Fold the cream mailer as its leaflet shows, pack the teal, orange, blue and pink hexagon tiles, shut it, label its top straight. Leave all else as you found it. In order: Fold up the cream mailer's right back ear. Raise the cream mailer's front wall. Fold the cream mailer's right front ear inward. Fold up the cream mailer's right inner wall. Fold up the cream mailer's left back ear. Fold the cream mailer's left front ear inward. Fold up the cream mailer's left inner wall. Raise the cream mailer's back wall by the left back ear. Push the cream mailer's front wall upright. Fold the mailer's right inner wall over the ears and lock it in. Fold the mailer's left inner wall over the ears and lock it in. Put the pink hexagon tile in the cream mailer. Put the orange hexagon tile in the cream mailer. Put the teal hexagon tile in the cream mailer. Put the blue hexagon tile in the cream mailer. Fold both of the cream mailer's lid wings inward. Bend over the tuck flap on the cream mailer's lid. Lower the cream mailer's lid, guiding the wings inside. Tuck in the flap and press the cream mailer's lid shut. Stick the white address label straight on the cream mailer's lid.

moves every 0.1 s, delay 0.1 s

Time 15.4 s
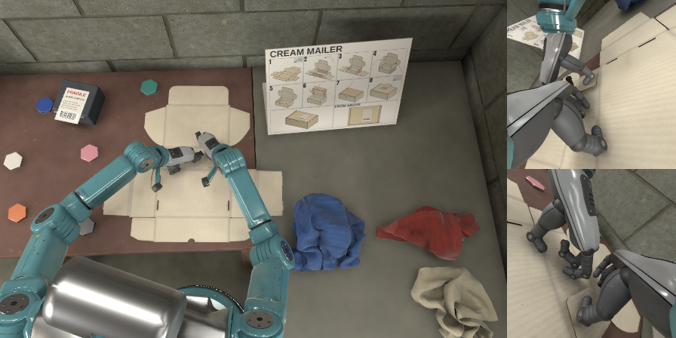C571 R459840385493599512448486585027t515518607i516575608m506544574e506798295 L442843374501600501413501451026t516482606i516425607m506457574e368788315

R519479500e521495500 Li498493503
R524473499e527493500
R527476499
R530483498
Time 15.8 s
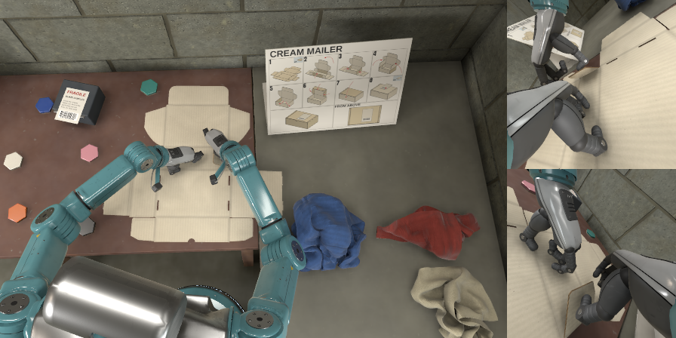C571 R469831384493599512448486584026t516518606i516575608m506544574e516795295 L442843374501600501413501451026t516482606i516425607m506457574e368789315

R532486497 Li498492503
R528481494
R519475493
R510483496
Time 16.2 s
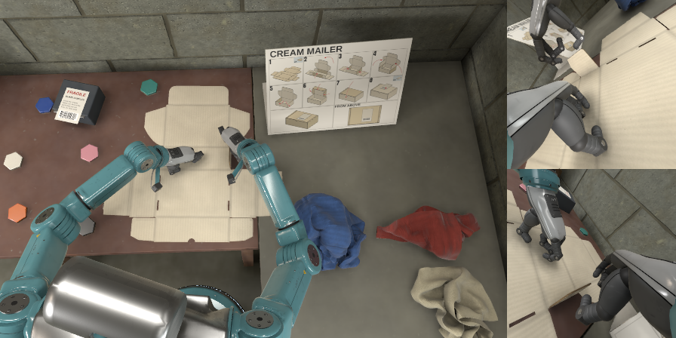C571 R480822381493599512448486584026t516518606i516575608m506544574e525793292 L442843374501600501413501451026t516482606i516424607m506457574e368789315

R504495499
R501500501 Lt503501502
hold
hold
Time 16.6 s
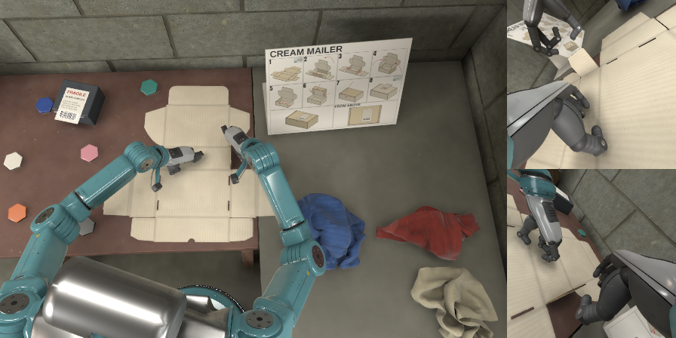C571 R481820381493599512448486584026t516518606i516575608m506544574e526793292 L442843374501600501413501451026t516482606i516424607m506457574e368789315

Li499494503
R500502502
R500503503 Lt502500501
hold
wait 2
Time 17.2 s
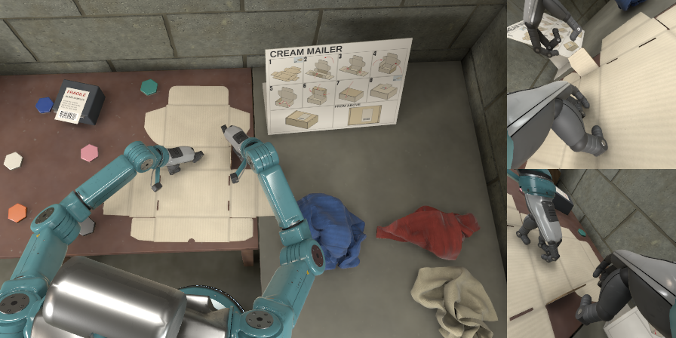C571 R480820381493599512448486584026t516518606i516575608m506544574e525793293 L442843374501600501413501451027t516482606i516424607m506457574e368789315

R502500480500502500500 L500504498
R504499460499503500500 L500497498i498495503
R504499451499503500500 L500490499
R502500450499503500500 L501486499499501501500t499500500
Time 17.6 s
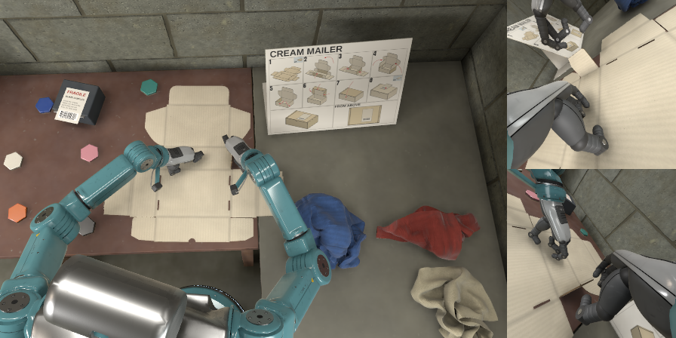C571 R482820368493599512451487586026t516518606i516575608m506544574e531797283 L442841373500600500413500451029t518482607i515419610m506457574e367788315

R497504450499503500500 L505491492498506500500t498500499i500504498
R494508452499502500500 L511499484496512499500i501505497
R490513453498502500500 L515503479494515499500
R487516455498503499500 L516504479494516499500
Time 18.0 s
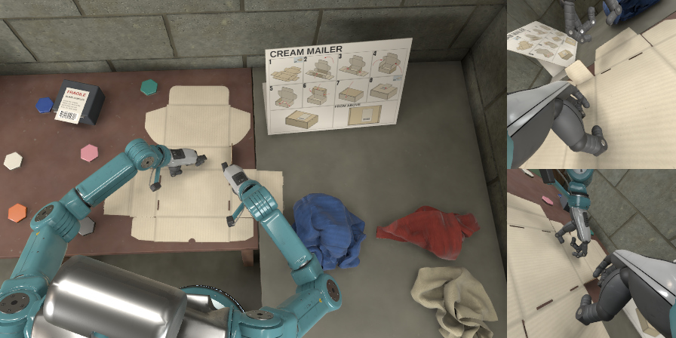C571 R479823347494599511455488588026t516518606i516575608m506544574e536802267 L446840368501600494407499464027t516482606i516424608m506457574e369787316

R485518456499503499500 L515504479495516499500i500501500
R484518457499503500500 L514505481495515499500
R481518458499503500500 L509507489497509500500
R476519462499503499500 L504510496499503500500
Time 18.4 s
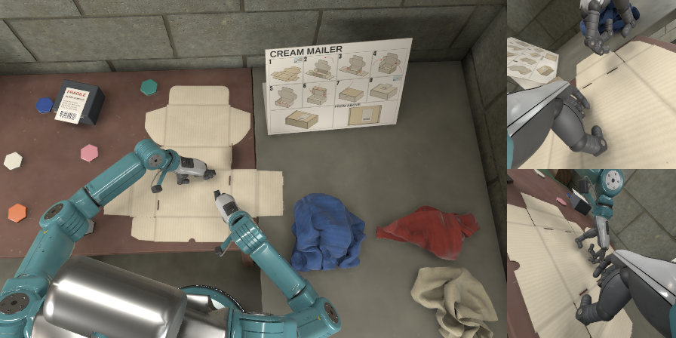C571 R472830329495599510459489590026t516518606i516575608m506544574e533806252 L451842360500599488401498484026t516482606i516425608m506457574e375787317

R469519468499503499500 L500512499
R463519475499503500500 L499512500
R459519482498503500500
R460518488 L498511500499500501500
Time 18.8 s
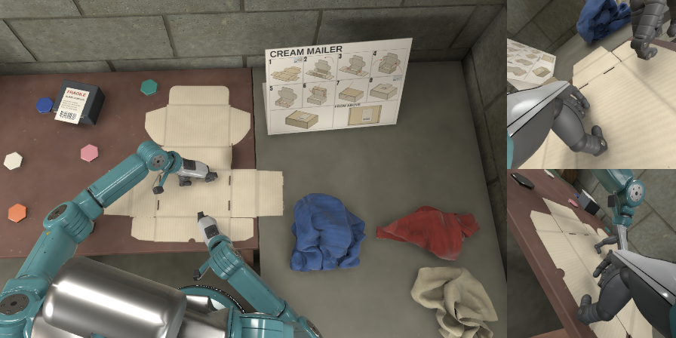C571 R457838317496600509463491592026t516518606i516575608m506544574e520812243 L452843360500599488401499484026t516482606i516425607m506457574e376787316

R475517497499501500500
R491517504
R499511509500500500500
R501505510t501500500
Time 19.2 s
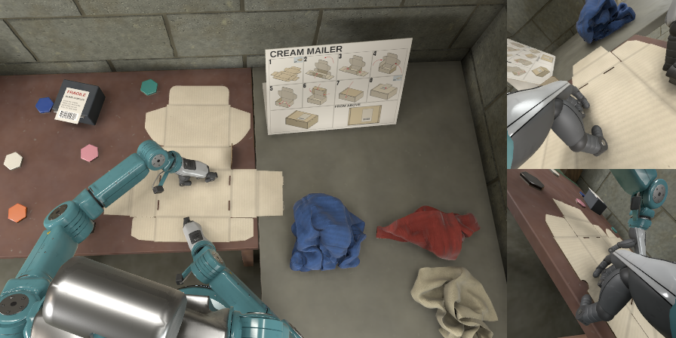C571 R450844317496600508464491593026t516518606i516575608m506544574e513814243 L452843360500599488401498485026t516482606i517425607m506457574e376787316

R502504511t500500501
R502503511 Li499499502
R502499509
R502495508 Lt500500501
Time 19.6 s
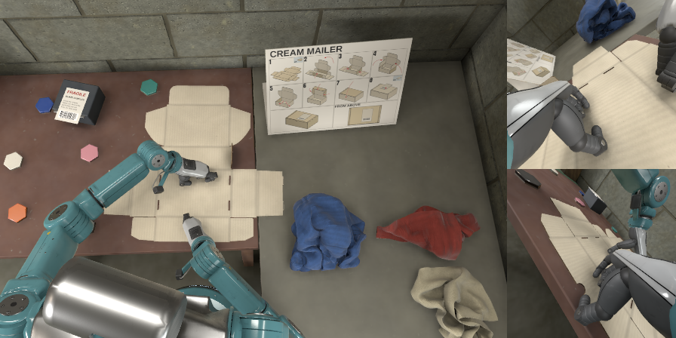C571 R450843319497600507464492593028t518517607i517575608m506544574e513814245 L452843360500599488401498484026t516481606i516425607m506457574e377787316

R502490507
R501486507t497503498 Li499498503
R501485508501497500500t496504498
R500484510501495500500t496505497
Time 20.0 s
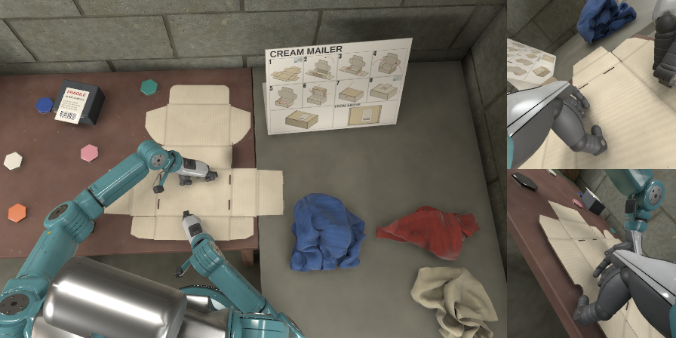C571 R450839321497600508462492592029t519516608i517575608m506544574e512814248 L452843361501599488401499484025t516481606i516425607m506457574e377787316

R500483512501493500500
R499484512500492501500t499502499
R499485513500492501500t501499501 Li499497503
R499485515501491500500
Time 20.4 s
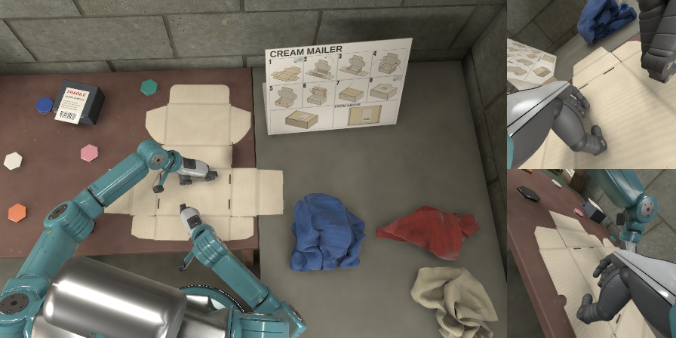C571 R450832326495600508453491588025t516520606i517575608m506544574e514813256 L452843361501599488401499484025t516481606i516425607m506457574e376787316

R499487518501490500500 Lt500501501
R499490519500491501500t500499500
R500494512500495501500
R500498505 Li499496503
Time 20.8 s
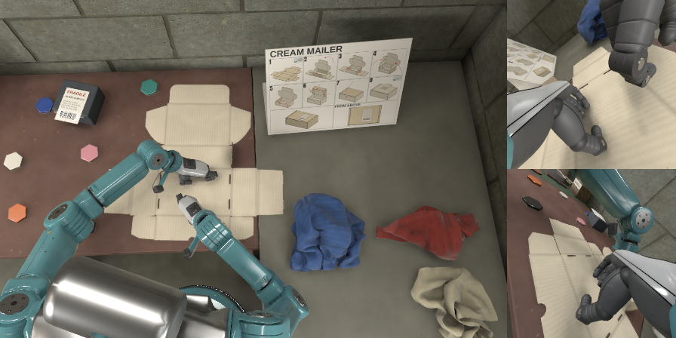C571 R449828332494599508443490581026t516519607i517575608m506544574e516811265 L452843361501599488401499484025t516481606i516426607m506457574e376787316

Lt501502502
R500501501500500500500
R500502497500501500500
R501510481499507500500
R503520466499513499500
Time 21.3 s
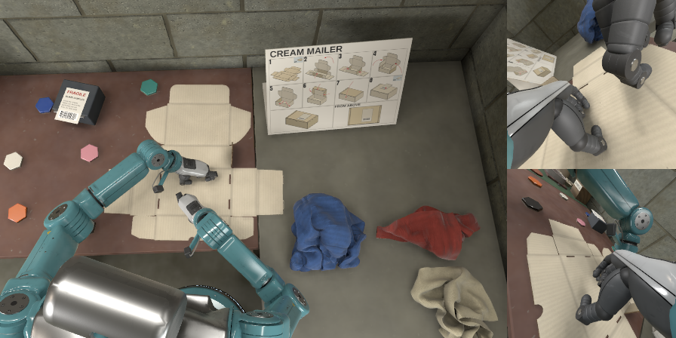C571 R449828332494599509443489582026t516519607i517575608m506544574e516811265 L452843361501599488401499484025t516481606i516425607m506457574e376787316

R504530463499516499500 L498512496i499495504
R503535469499516499500 L498513496
R502530485499510500500
R501521501 L498514495t502503502
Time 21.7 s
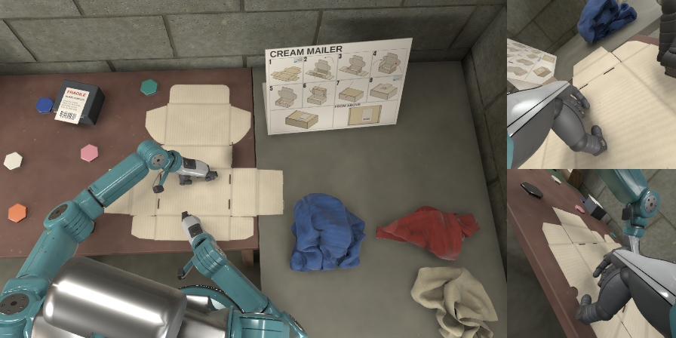C571 R450839318496600508462491592026t516519607i517575608m506544574e513814245 L452843361501599488401499484025t516481606i516426607m506457574e377787316

R501511509 L498514494
R501505509 L497514493i499494503
R501505510
R501503511 Li499494503
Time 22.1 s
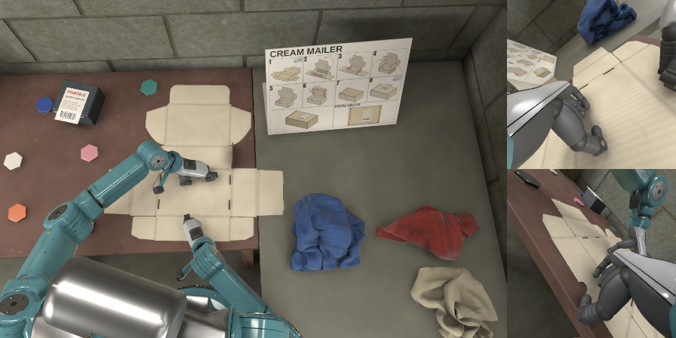C571 R450844319496600508465491593026t516518606i517575608m506544574e513814244 L452843360501599489401500484026t516481607i516425608m506457574e376788316

R501499510
R501495509t498503499
R501490509502500500500t497504499
R500486509t496505498
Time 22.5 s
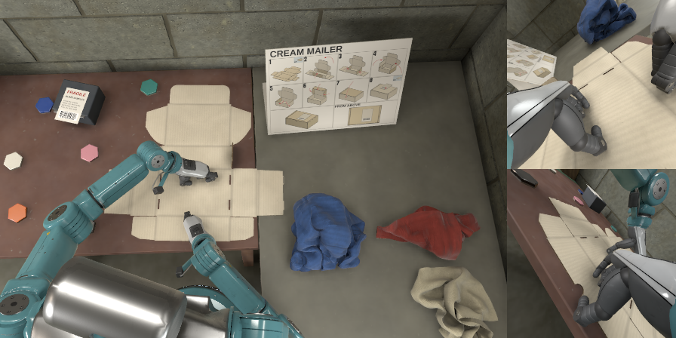C571 R451842321497600507465493593030t519515608i517575608m506544574e512815246 L452843360501599488401500484026t516481606i516424607m506457574e376788316

R500484510501497500500t495507497e502498514
R499483512501495500500t495508496e505497518
R499483513501493500500e506497520
R499484513501492501500e505498521 Lt503503502
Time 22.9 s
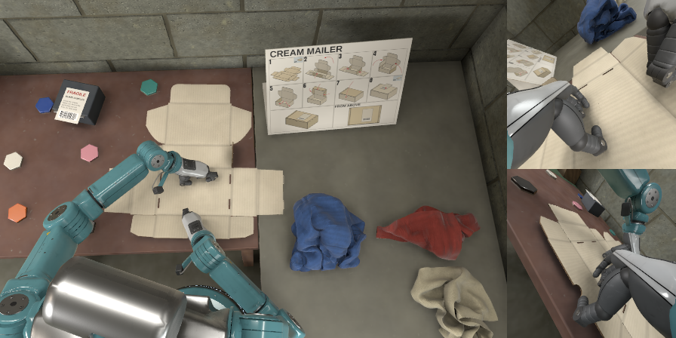C571 R450837323497600508462491592028t518517608i517575608m506544574e513814250 L452843360501599489401500484027t516481607i516423607m506457574e376787316

R499485513500491501500t501499501
R499485515500491500500t502497501 Li499497504
R499487518501491500500t501497501
R499490519501491500500 Li499497503
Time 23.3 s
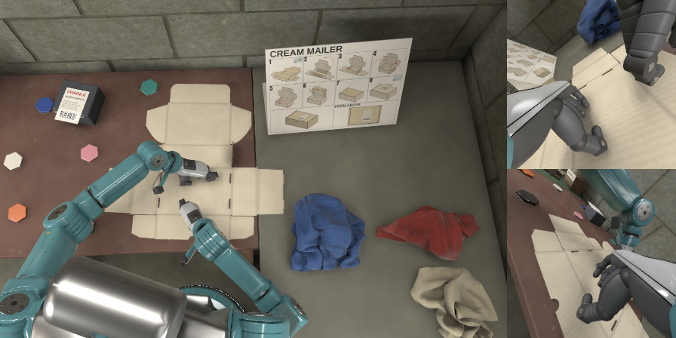C571 R450830329495600508451490586025t516520606i517575608m506544574e515813260 L452843360501599488401500484027t516482607i516423608m506457574e376788316

R499494513500494501500 Li499497503
hold
hold
Li499498503
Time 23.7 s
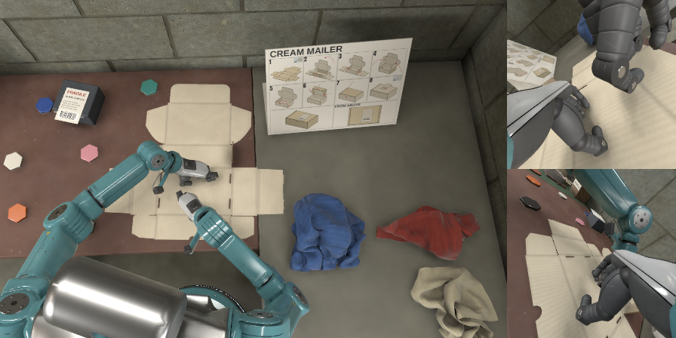C571 R449827333494599508443489582026t516518606i517575608m506544574e516811266 L452843360502599488401500484027t517482607i516424608m506457574e376788316

Lt502502501
hold
R502508493501504500500
R506520478502510501500
R509528466503514501500 Lt501501501
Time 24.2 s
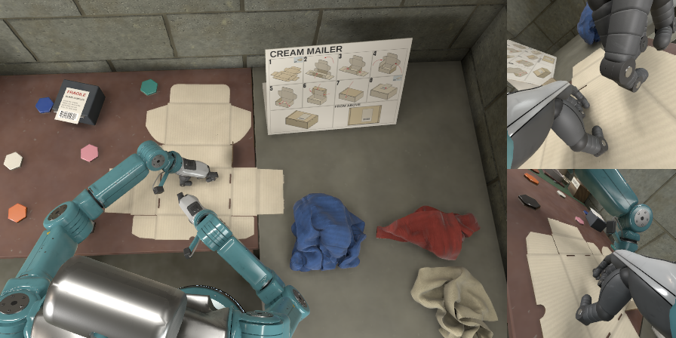C571 R450831329494599510449488585026t516518606i517575608m506544574e516812259 L452843360502599488401500484027t517482607i516424608m506457574e376788316

R510530463503516501500
R507527472502513501500
R503522490 Li500498502
R501515503 Li500499502
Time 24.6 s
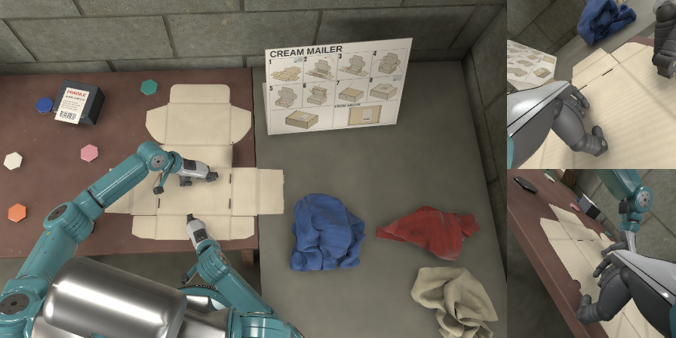C571 R453842318494599515465484592026t516518606i517575608m506544574e516813239 L452843360502599488401500484027t517482607i516424608m506457574e376788316

R501507508 Lt501501501
R501504509t501500500
R501504510 Lt501500501
R500504508
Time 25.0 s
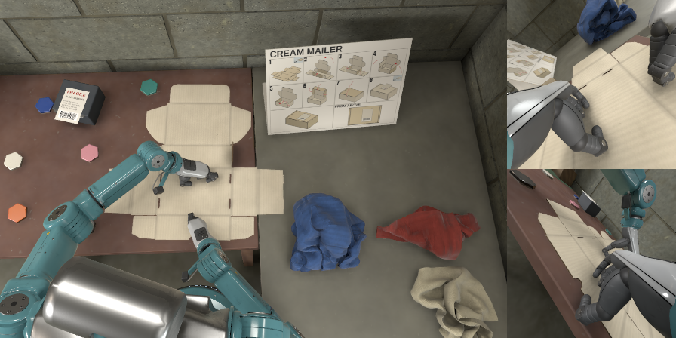C571 R453843320494599514465485592027t517518606i517575608m506544574e516813241 L452843360501599488401500484027t517482606i516424607m506457574e376788316

hold
Rt499502500 Li500500502
Rt499503500
hold
R501503505502500500500t499504499
R501501506503500501500t498505499 Lt500500502i500501503
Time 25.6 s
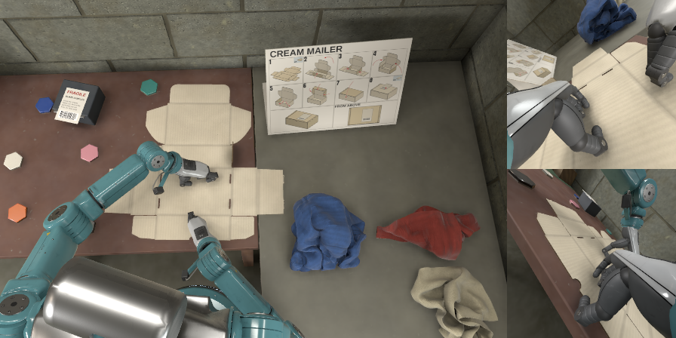C571 R453843321494599514465485592028t518516607i516575608m506544574e515813242 L452843360501599488401500484027t517482606i516424607m506457574e376788316

R501499506504499501500
R501496506505499502500 Lt500500501
R500492506504499502500t497506498 Li500501502
R500489507502498501500
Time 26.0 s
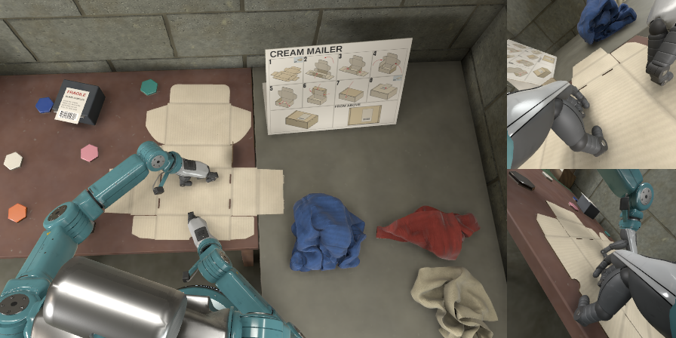C571 R453842321493598518464481591029t518516608i517575608m506544574e517813240 L452843360502599488401500484027t516482607i516424608m506457574e376788316

R500487509501497500500t496507497 Li500501502
R500485511500497499500t496507497
R501487510t496507497 Lt501500501i500501502
R501493508500499500500t496507496
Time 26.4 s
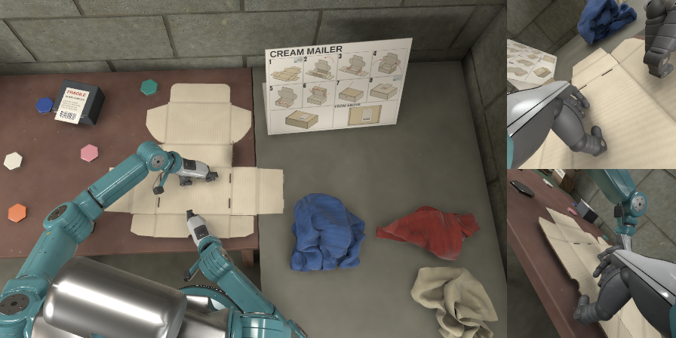C571 R453837322492598517461481590028t519517607i517575608m506544574e517813244 L452843360502599489401500484026t515481606i516425607m506457574e376788316

Rt495507496
Rt495507496 Lt502500501
hold
Rt495505497 Lt503500502
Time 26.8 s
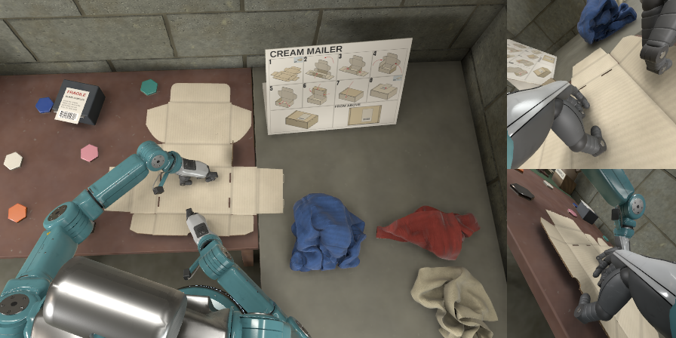C571 R453836322492598517461481590025t519519606i517575608m506544574e517813244 L452843360501599489401500484026t515481606i516425607m506457574e376788316

Rt494505497
Rt494504497 Li500500503
R500495510500499499500t494504497 Lt504501502
R499488514499497499500
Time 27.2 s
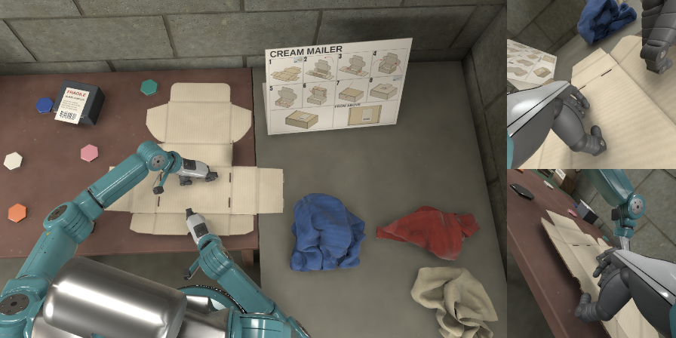C571 R453836322492598517461481590024t517520606i517575608m506544574e517813245 L452843360501599489401500484025t515481606i516425607m506457574e376788316

R499483519499494499500t496503498
R499483523499492499500
R498488523497490499500t500499501 Li500498503
R498490522496489498500t503496502 Lt502501502
